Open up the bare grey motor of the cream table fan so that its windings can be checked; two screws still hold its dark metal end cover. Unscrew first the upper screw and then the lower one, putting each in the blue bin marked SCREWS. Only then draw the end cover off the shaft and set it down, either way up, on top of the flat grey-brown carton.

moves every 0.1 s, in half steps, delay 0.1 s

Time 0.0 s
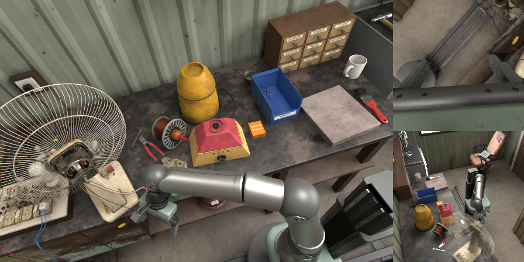C553 R439704304480593468412498547110e539646301

hold
R500496500
R500486500e500486500
R500474500e500472500
R500464500e500462500
R500454500e500460500
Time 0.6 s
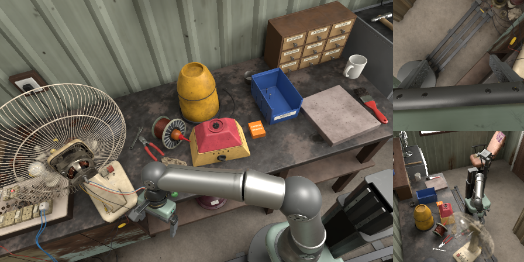C553 R440700304480593468412498547110e539643301

R500448500e500460500
R500456500e500460500
R500460500e500460500
R500460500e500460500
R500464500e500460500
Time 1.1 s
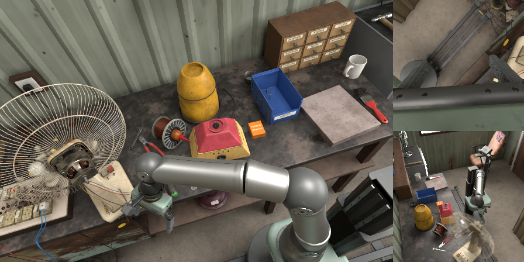C553 R439687304480593468412498547110e539632301

R500464500e500460500
R500462500e500460500
R500458500e500460500
R500460500e500460500
R500460500e500460500
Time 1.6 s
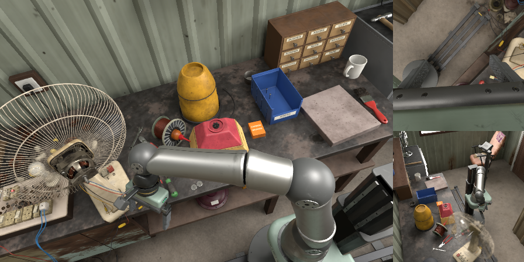C553 R439676304480593468412498547110e539621301

R500462500e500460500
R500462500e500460500
R500468500e500460500
R500478500e500466500
hold
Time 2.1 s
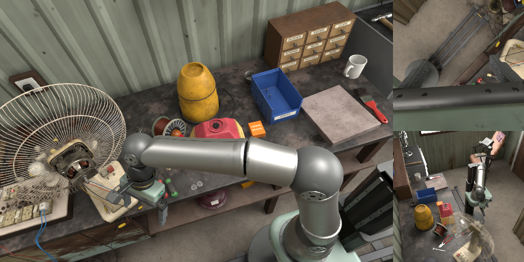C553 R440666304480593468412498547110e539610301

hold
hold
hold
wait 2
R498498498
R490500497498502504500
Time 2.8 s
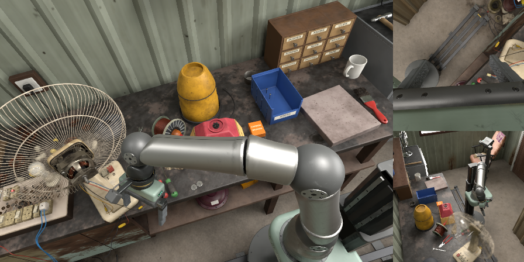C553 R439666304480593468412498547110e539608301

R481500492497504508500
R473498489497504512500
R462498486496506519500
R452496485494510523500
R446492483494512525500
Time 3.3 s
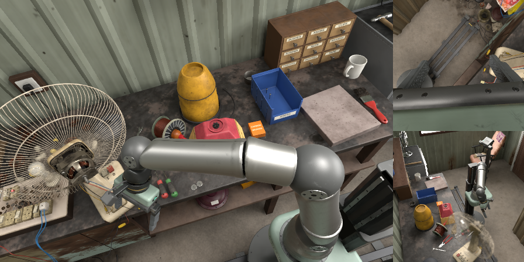C553 R432666301468588466415489551110e539608301

R440490482493516527500
R436486484491518531500
R433482489491522533500
R431476493491526533500
R434472499490528535500
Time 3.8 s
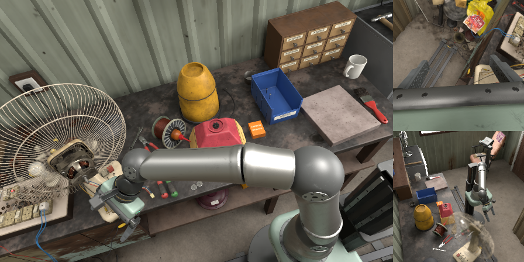C553 R414662297439573468431471566110e538608300

R437470508490532535500
R444468518490536535500
R451470527491540533500
R462470538491544533500
R472474545491546531500
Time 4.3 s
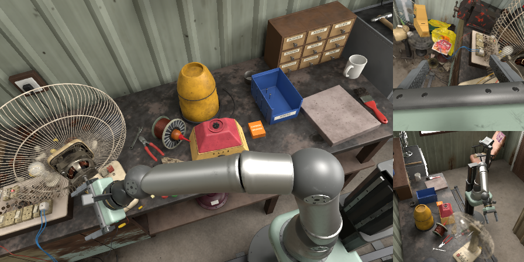C553 R398654302412546488468462587110e538608299

R485480552493548527500
R496486555496548522500
R505490552500546520500
R512492543506544518500e492502499
R518496536511542513500e488502499
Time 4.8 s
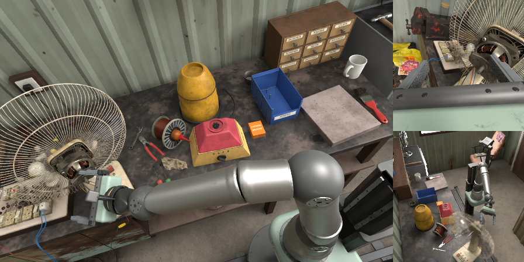C553 R396649315407525528518463591110e538608298

R520498522517536508500e485504495
R522498502521532504500
R521496494522528502500
R520494482524524498500
R519494474526522495500
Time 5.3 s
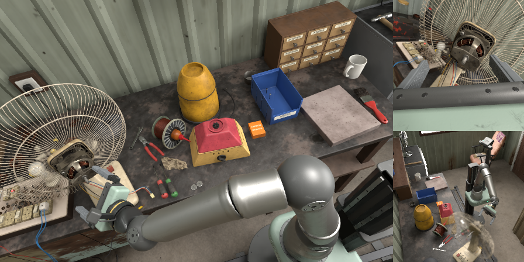C553 R402649318420512559546450573110e534609297

R517494470525518493500
R517494472521516494500e479508494
R515496474518514494500
R514496476516510494500
R512498479514508495500
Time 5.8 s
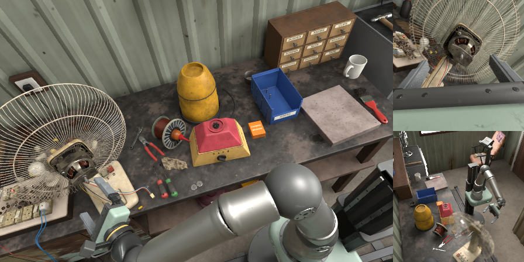C553 R407647310431503572552433553110e528611294

R511498485510506497500
R505498491504504500500
R502498496502502500500
hold
hold
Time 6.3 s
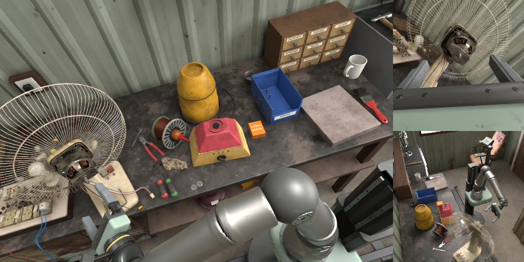C553 R409647307434500575553429546110e526612292

R483494512493500509460
R462486526484500518460
R446480538476500523460
R438476545475500527460
R438480546478500524460
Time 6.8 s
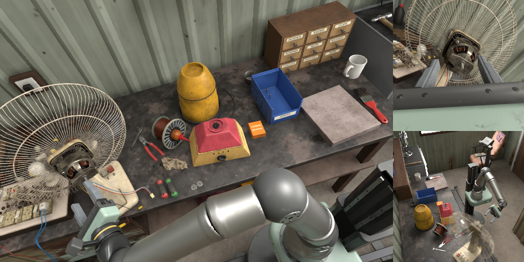C553 R400643313434501575562444555054e522613293

R444484544482500520477
R456490539489498513500
R465498536
R477500527
R486500516
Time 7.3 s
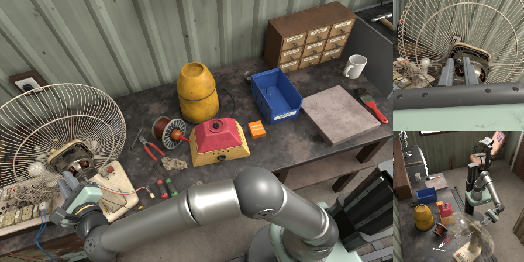C553 R387640325434501575568459561016e512619297

R491500511
R491500511
R495500507
R498500502500500500484
hold
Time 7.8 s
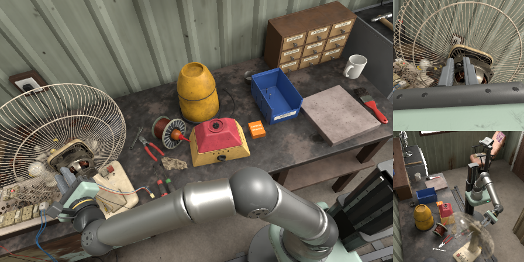C553 R385640327434501575568459561016e511620297

hold
hold
R500500500504500496500
R500502498527500469500
R498502496552500440500
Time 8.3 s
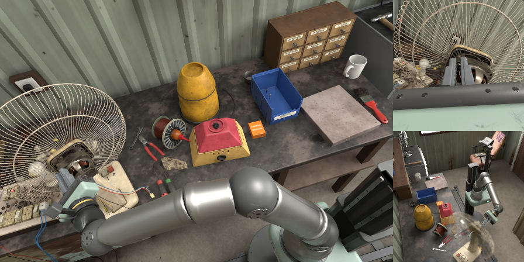C553 R385640327434501575566453559007e511620297

R498504496563500427500
R498504498561498429500
R498504498545498449500
R500502498525500471510
R498500498511500487509
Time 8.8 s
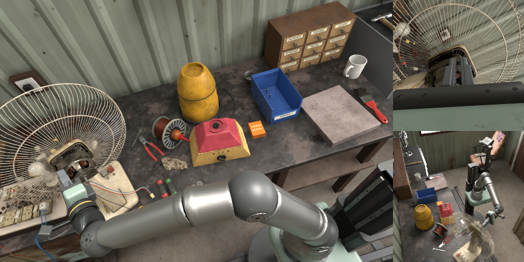C553 R384641327434501575524406522007e510620296

R498498496500500500500
R496494496478500524500
R493492495459500546500e495502511
R496490498457500549500
R498490500466500540500
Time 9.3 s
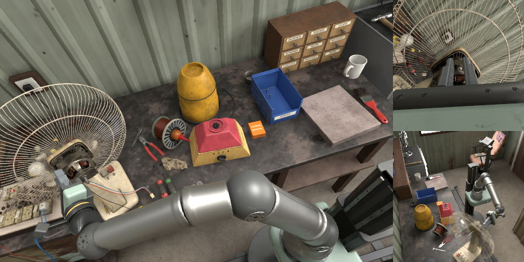C553 R383640326434501575542417538016e509620296

R500494498480500522500
hold
R500500502
hold
R500500500500500500484
hold
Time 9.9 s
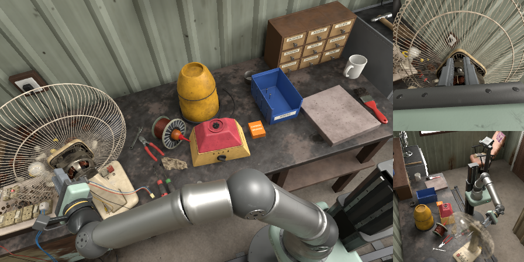C553 R383639326434501575552429548009e509620297

hold
hold
R502500502
R507494505
R511488511
R511494509
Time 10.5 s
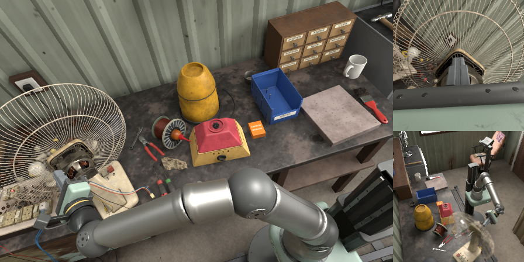C553 R384638326434501575552429548000e510620297

R506504503
R491518493
R482530484
R482524484
R493508495
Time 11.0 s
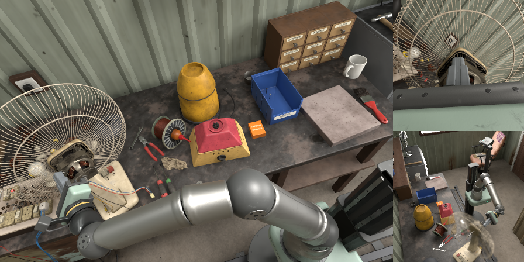C553 R382641325433501575552429548000e509620297

R507484509
R518474516
R518482514
R507500505
R491520493
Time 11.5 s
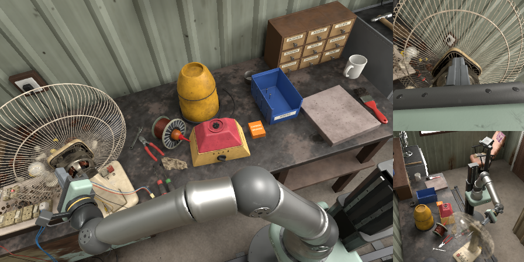C553 R385637327434501575553430548000e511619297

R480530484
R482524486
R491508495
R509482507
R518474514
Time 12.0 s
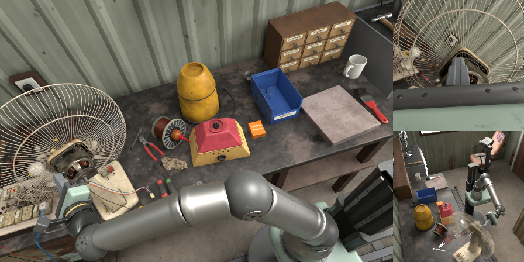C553 R382640325434501575552429548000e508621297

R518484516
R507502507
R491518493
R482530484
R480526484
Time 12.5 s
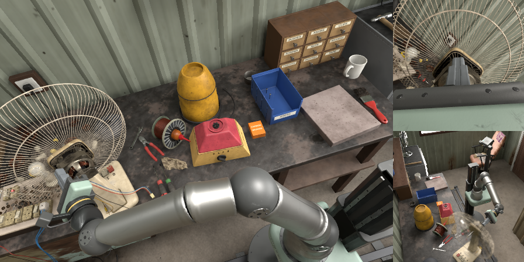C553 R384639326434500575553430547000e511619297

R491510493
R509484507
R518474514
R516484516
R507502507
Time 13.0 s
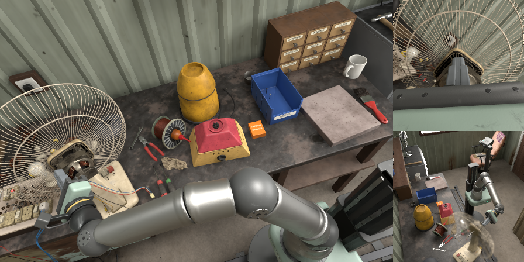C553 R385637327434501575553429548000e511620297

R493518493
R482530484
R482526484
R491510493
R507484507
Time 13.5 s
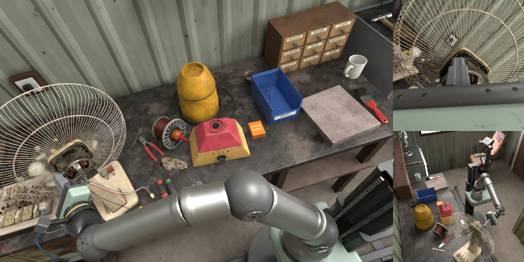C553 R382641325434501575552429547000e508621297

R518474514
R518482514
R507502507
R491520493
R482530484
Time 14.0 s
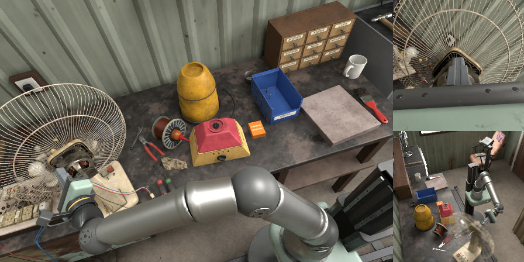C553 R385638327434501575553430547000e512619297

R482526484
R491508495
R507484507
R518474514
R515480513
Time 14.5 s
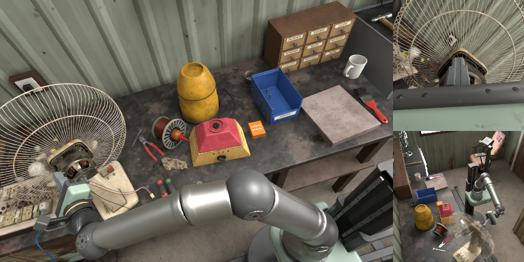C553 R383639326434501575553429548000e509621297

hold
hold
hold
R502504502
R502508502
R493518493
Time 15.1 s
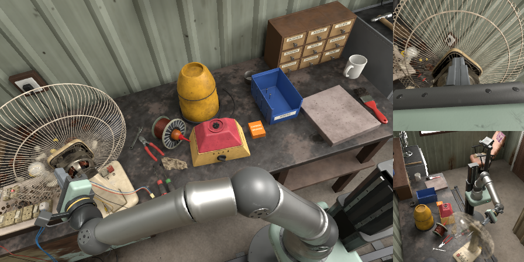C553 R385637327434501575552429548000e511619297

R482528484
R482524486
R491508495
R509482507
R518474514
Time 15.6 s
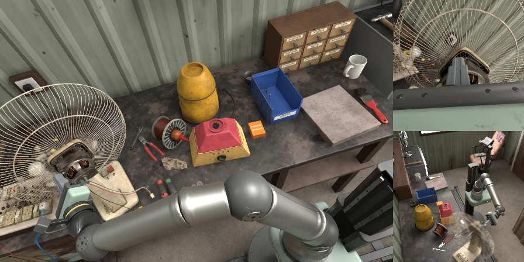C553 R382641325434501575552429548000e508621296

R518484514
R507502507
R491518493
R482530484
R482524486
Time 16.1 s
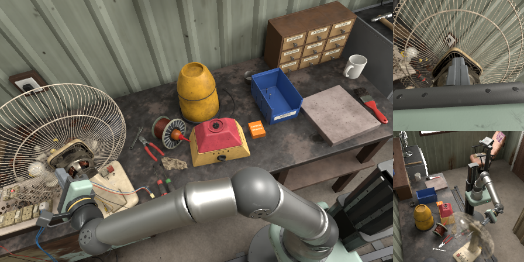C553 R384638327434501575553430548000e511619297

R491508495
R507484507
R518474514
R518484514
R507502507
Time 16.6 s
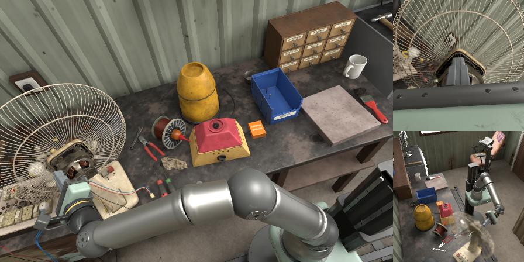C553 R384638326434501575553429548000e511620297

R491520493
R480530484
R480526484
R491508495
R509482507
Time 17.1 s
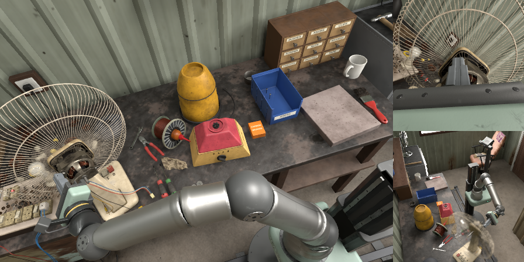C553 R382641325434501575552429547000e508621296

R520474514
R518484514
R505502508
R491520493
R480530484
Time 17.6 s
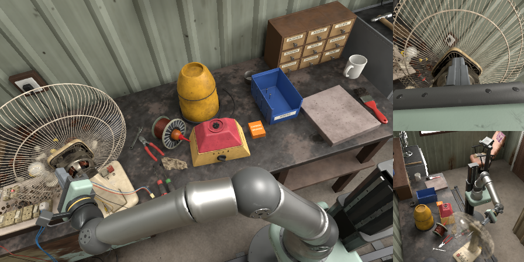C553 R385637327434501575553430548000e512619297

R482524486
R491508495
R507484507
R518474514
R518482514
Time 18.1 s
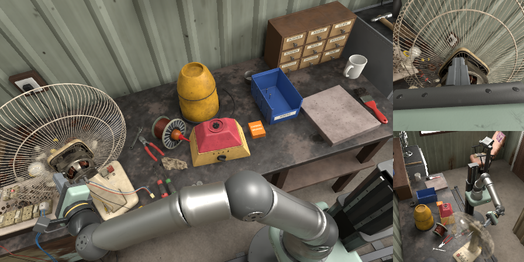C553 R383639326434501575553429548000e511620297

R507502507
R491520495
R482530484
R482524484
R491508495
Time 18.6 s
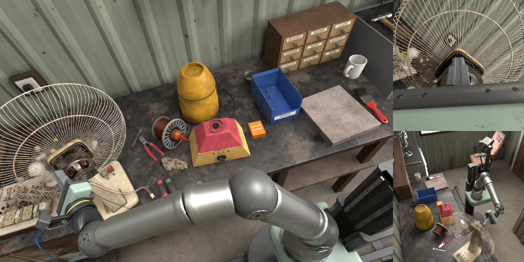C553 R383640325434501575553430547000e509620296

R507484509
R518474516
R518484514
R507502505
R491520493
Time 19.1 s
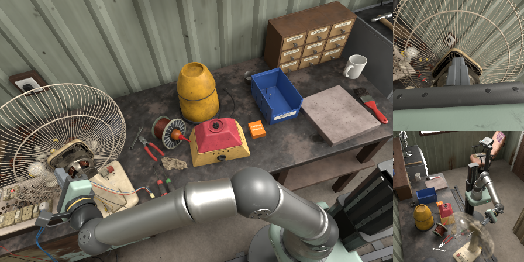C553 R385637327434501575552430548000e511619297

R480530484
R480524484
R489506491500502498517
R502488502500500500500
R509488507
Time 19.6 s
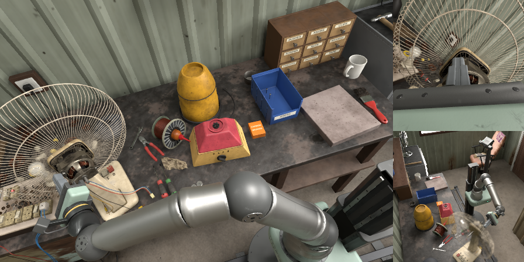C553 R382640325434501575553429547017e508621296

R509492507
R502498502
hold
hold
hold
hold
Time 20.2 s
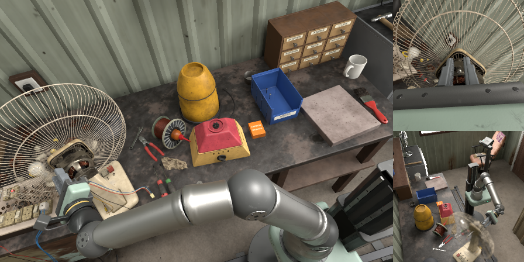C553 R383639326434501575552429547017e510620296

R500500500500500500483
hold
hold
hold
R502496502
R509490507
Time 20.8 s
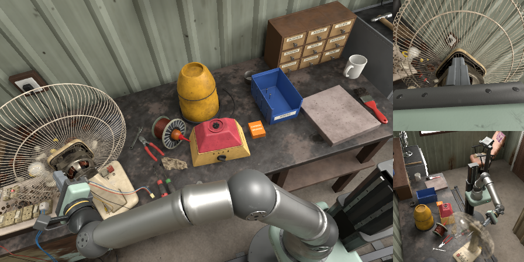C553 R383639326434501575552429547000e510620296

R511492509
R509500507
R498512500
R487524489
R480528484
